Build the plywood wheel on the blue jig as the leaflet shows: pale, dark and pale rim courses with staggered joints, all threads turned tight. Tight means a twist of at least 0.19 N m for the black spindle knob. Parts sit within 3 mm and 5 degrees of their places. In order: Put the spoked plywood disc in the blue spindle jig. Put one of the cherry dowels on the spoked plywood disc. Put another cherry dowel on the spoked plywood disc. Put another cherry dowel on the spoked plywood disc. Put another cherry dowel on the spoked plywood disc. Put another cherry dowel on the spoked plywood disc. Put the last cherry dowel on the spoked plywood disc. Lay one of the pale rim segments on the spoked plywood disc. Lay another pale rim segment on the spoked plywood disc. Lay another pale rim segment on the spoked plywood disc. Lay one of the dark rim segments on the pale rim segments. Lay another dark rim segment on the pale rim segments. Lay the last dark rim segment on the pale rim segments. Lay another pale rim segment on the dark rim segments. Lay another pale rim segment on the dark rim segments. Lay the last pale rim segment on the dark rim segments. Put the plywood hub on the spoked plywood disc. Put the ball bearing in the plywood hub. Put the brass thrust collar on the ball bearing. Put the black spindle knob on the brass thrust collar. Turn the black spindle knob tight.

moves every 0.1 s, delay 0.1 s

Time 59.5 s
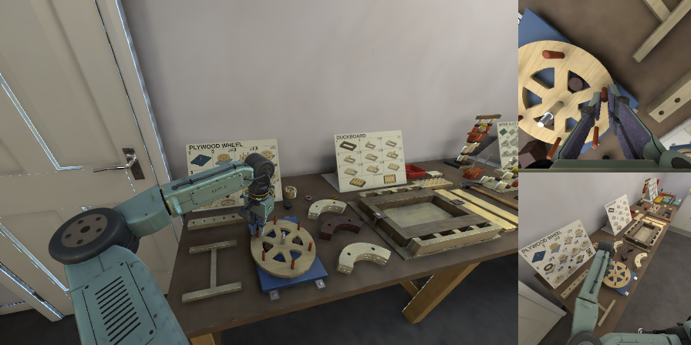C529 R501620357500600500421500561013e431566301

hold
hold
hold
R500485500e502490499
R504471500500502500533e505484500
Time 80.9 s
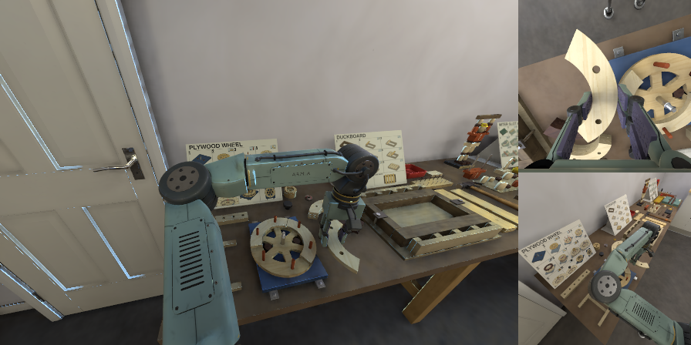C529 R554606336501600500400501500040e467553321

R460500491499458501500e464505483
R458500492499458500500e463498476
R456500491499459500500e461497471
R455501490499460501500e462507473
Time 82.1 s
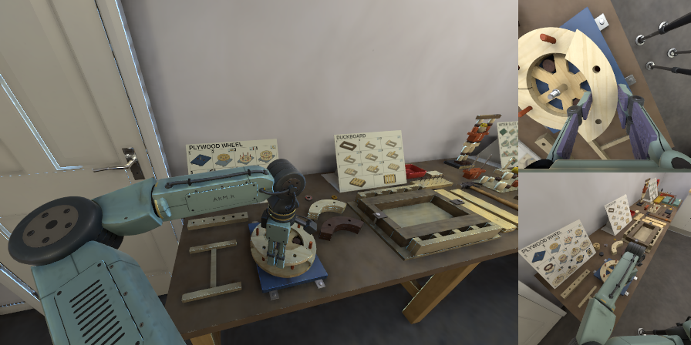C529 R515611327500600500468500405040e430556296

R499502501
R499504501
R500506500
R500506499
hold
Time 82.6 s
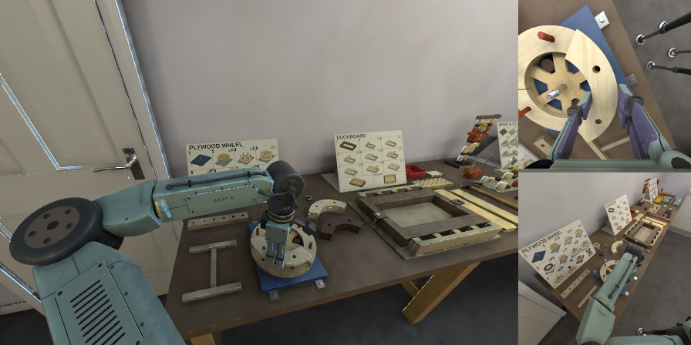C529 R515613327500600500468500405040e430556296

R500501500
hold
hold
R500511500
R499521500499501501500
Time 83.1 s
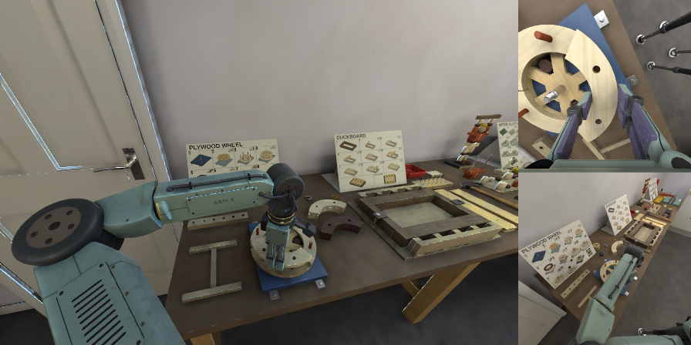C529 R515614327500600500468500405040e430557296

R500522500
R500516500
R500509500
hold
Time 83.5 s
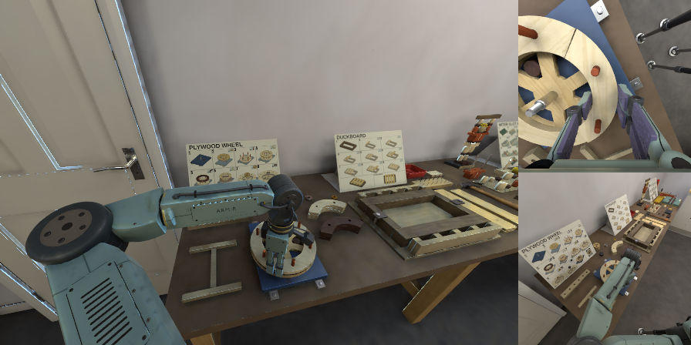C529 R515622327499600499467498406040e430561298

R500501500
hold
R500501500500500500515
hold
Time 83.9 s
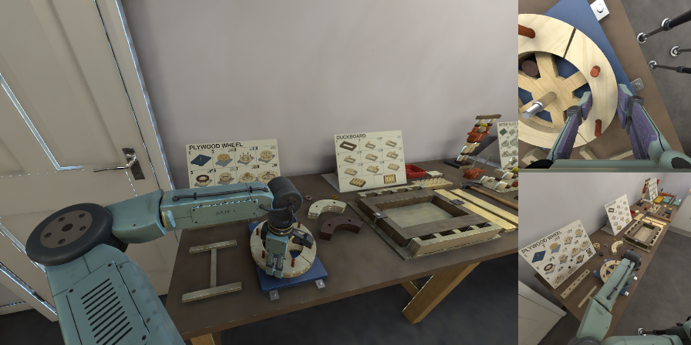C529 R515623327499600500467499406040e430561298

hold
hold
hold
hold
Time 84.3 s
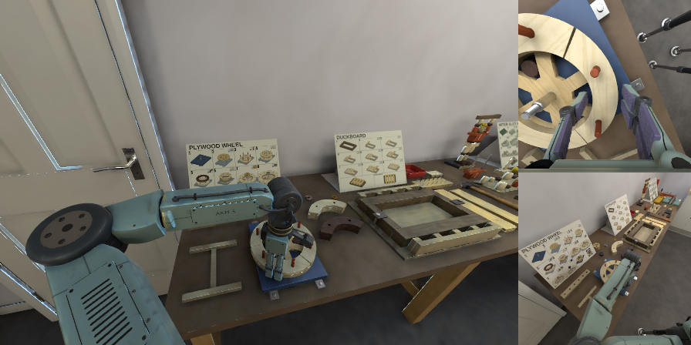C529 R515623327499600500467499406055e430561298

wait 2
R501485501500504500500
R504471503500511500500e505489501
R514466510499522500500e514489512
R525469518499532500500
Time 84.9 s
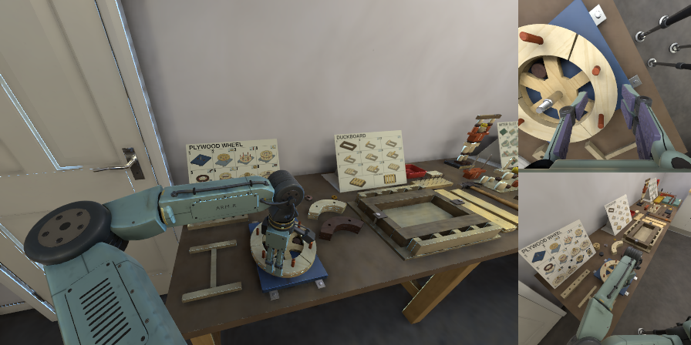C529 R515616328499600500460499408055e431559298

R533479524500538500500
R539489528500542500500
R539497528500543500500e539508534
R537500527500542500500
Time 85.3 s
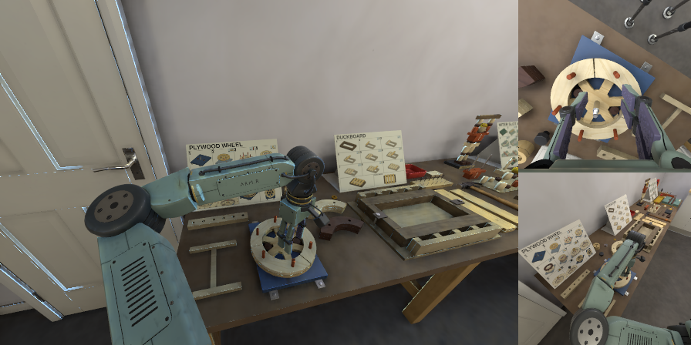C529 R529607338499600499418499442055e444559311

R536500526501543500500
R536501525501543499500
R536501526500543499500e537503518
R536501526500543499500e538492513
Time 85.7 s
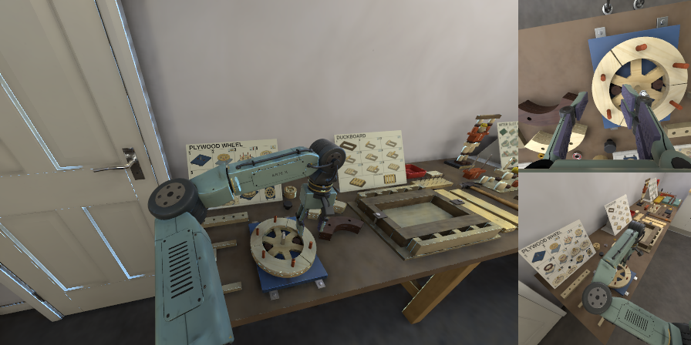C529 R544606349499600499400499503055e461564323

R536500526501542499500e537495511
R538500528501543499500e541503512
R538502529501542499500e542507511
R540503529501541499500e546507509
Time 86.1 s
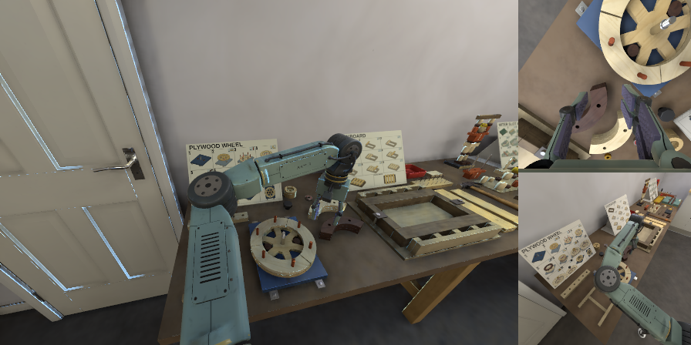C529 R560606360499600499421500562055e478563328

R539507528501537499500e547508507
R535512525501531499500e542509504
R523517517502521499500
R509517508502510500500
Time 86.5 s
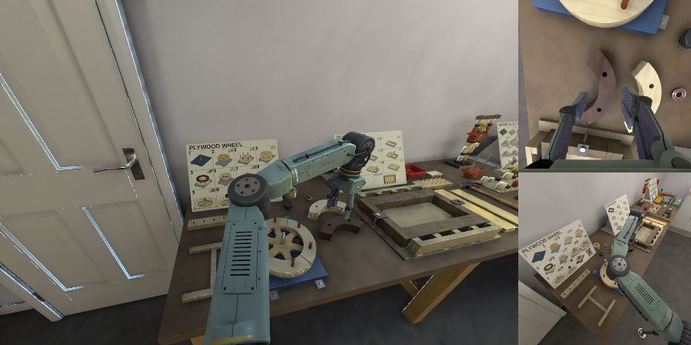C529 R577609372500600498466501594055e499567332

R502511503
R500504501
hold
hold
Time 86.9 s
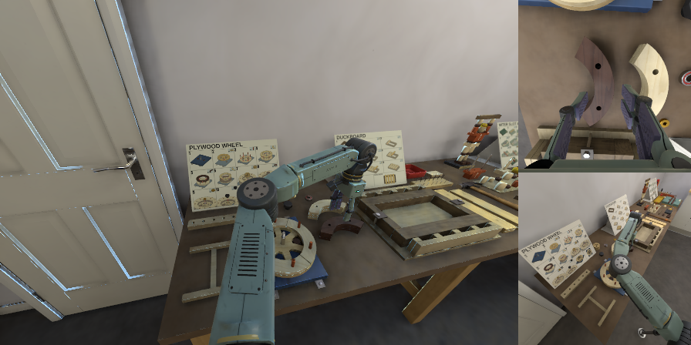C529 R579614374499600500475500597055e501569332

R500513500
R500525499
R499525499
R499518500
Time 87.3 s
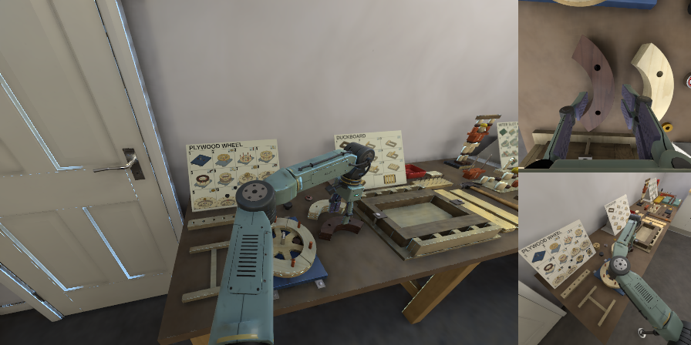C529 R579619374500600500475500597055e500572333

R500509500
R500503500
R500500500500501499500
R500500500500501499475
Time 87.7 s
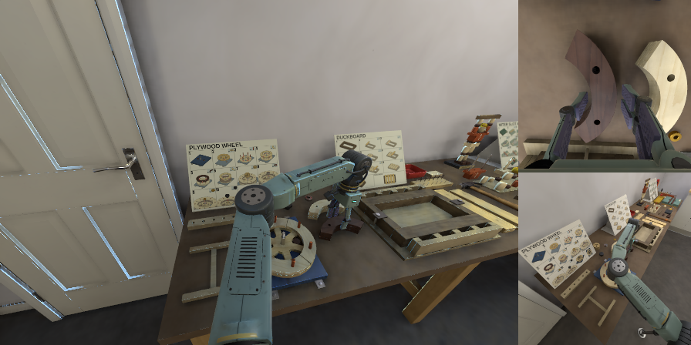C529 R579624373500600500475500597055e499575333

R500500500500500500500
hold
hold
hold
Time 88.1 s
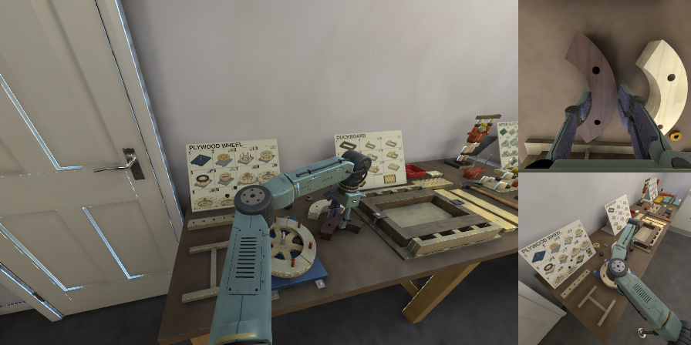C529 R579624373500600500475500597041e499575333

hold
hold
hold
hold
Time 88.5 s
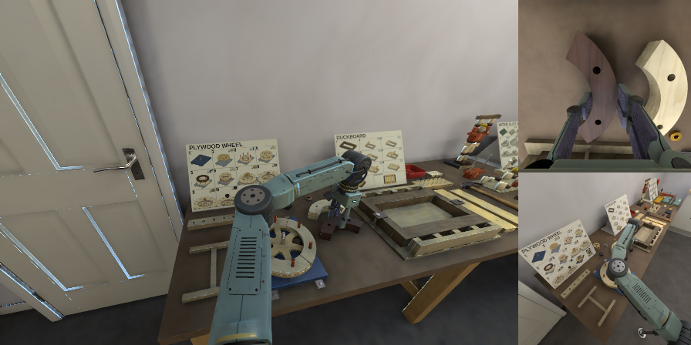C529 R579624373500600500475500597040e499575333

hold
R499486500500502500500e502489499
R497471500500504500500e499483497
R488461499500508500500e494480497
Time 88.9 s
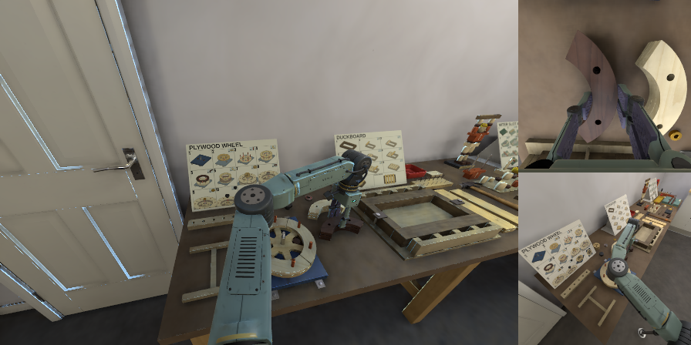C529 R579622373500600500476500597040e499573333

R477461498500511500500e484482497
R464472497500513500500e469486496
R455487496499514501500
R450495496499516501500e454494492
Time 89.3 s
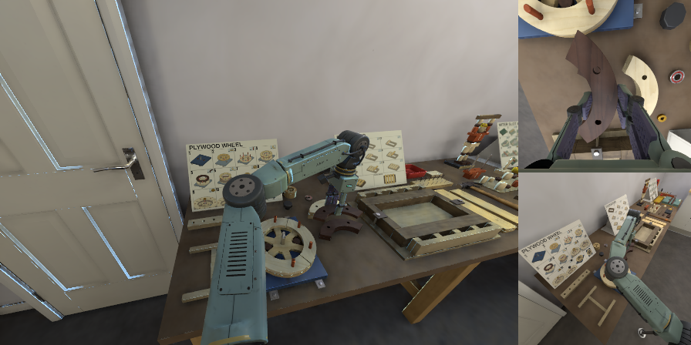C529 R567607373500600501494499600040e486566331

R449499496499516500500e453490488
R449500496499515500500e454493486
R450501496499514501500
R452504496500513501500
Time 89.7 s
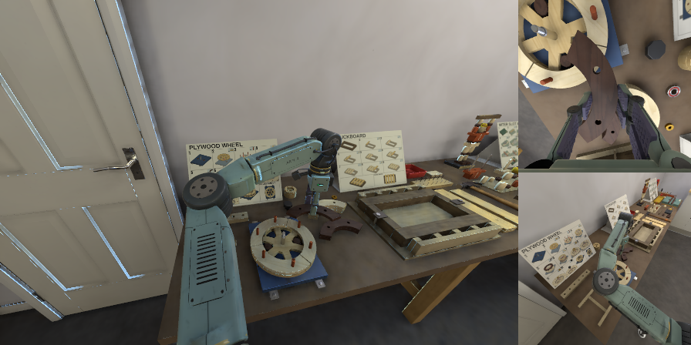C529 R548606371500600500514500599040e471563327

R458507497500510500500
R472511498499507500500e478506491
R485513499499504501500
R495509499
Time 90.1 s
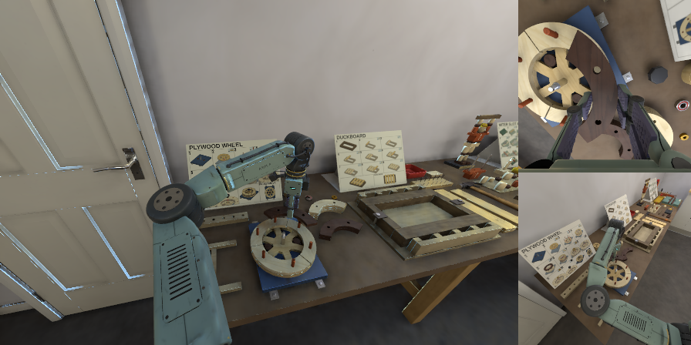C529 R530609370500600500530500595040e456567321

hold
hold
hold
R500501501500500499500
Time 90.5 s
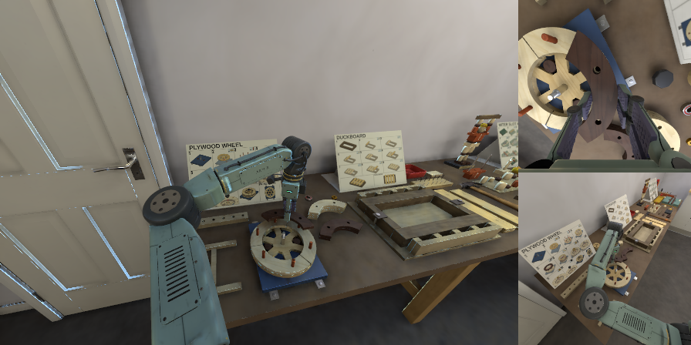C529 R529611369499600500531500595040e455568321

R499503501
R499506500500500499500
R500507500
R500504500
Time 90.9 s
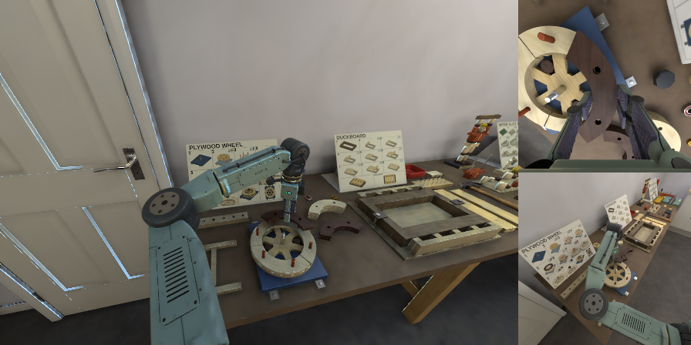C529 R529613370501600500531500595040e454569321

hold
hold
hold
R500508500
R500515500
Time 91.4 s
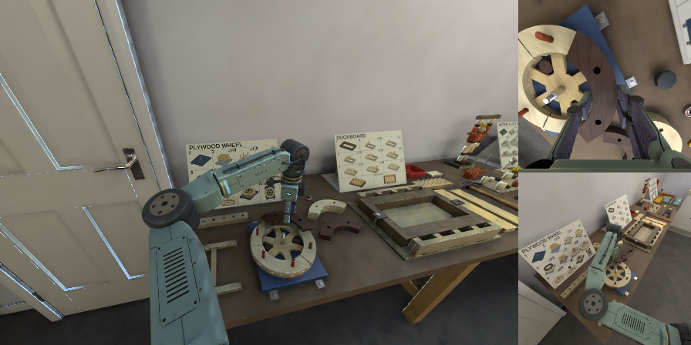C529 R529614370501600500531500595040e454570321

R500516500
R500510500
R500505500
hold
